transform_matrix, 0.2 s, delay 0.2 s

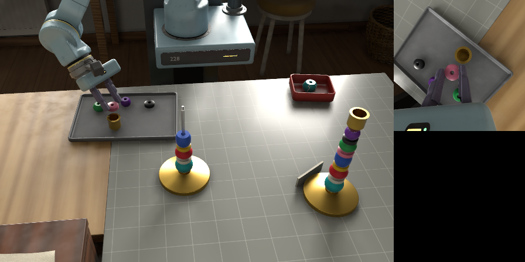R 521 -230 58, 42 45 -79, 72 -69 0, 28. Camera 1293 -91 656, -74 8 -67, 10 100 0
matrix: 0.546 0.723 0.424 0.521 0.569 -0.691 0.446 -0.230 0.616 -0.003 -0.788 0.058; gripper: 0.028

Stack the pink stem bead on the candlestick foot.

matrix: 0.616 0.628 0.475 0.591 0.494 -0.778 0.388 -0.170 0.613 -0.004 -0.790 0.132; gripper: 0.000
